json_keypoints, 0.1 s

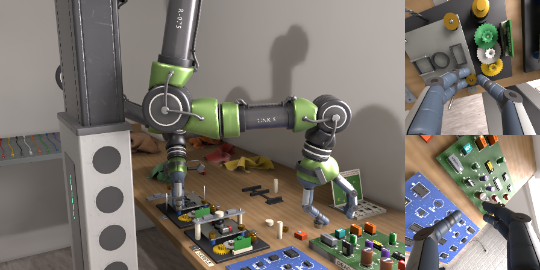R 328 -364 948, 36 -20 -91, 76 -51 41, 37, tips 0 -28 145, 12 27 146, -12 26 146. L 152 109 842, 0 0 -100, -39 -92 0, 12, tips 0 15 145, 12 -13 147, -12 -15 146. Base. Camera -331 -967 1330, 46 86 -22, 88 -47 -2
{"right": {"points": [285.8, -339.3, 1057.9, 306.8, -349.4, 936.8, 350.1, -378.2, 960.1], "thumb": [0.0, -27.5, 145.3], "index": [11.5, 26.8, 146.4], "middle": [-11.5, 26.3, 146.4]}, "left": {"points": [152.0, 108.4, 961.7, 146.3, 93.7, 841.7, 158.7, 123.4, 841.7], "thumb": [0.0, 15.0, 145.3], "index": [11.5, -13.1, 146.7], "middle": [-11.5, -15.5, 146.3]}, "base": [0.0, 0.0, 0.000]}

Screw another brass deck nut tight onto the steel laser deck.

{"right": {"points": [286.1, -339.3, 1057.7, 307.1, -349.6, 936.6, 350.3, -378.2, 959.8], "thumb": [0.0, -27.6, 145.1], "index": [11.5, 27.1, 146.6], "middle": [-11.5, 26.9, 146.5]}, "left": {"points": [151.1, 109.0, 961.7, 143.2, 103.4, 841.7, 160.0, 114.2, 841.8], "thumb": [0.0, 6.0, 141.3], "index": [11.5, -3.1, 142.7], "middle": [-11.5, -7.4, 143.3]}}
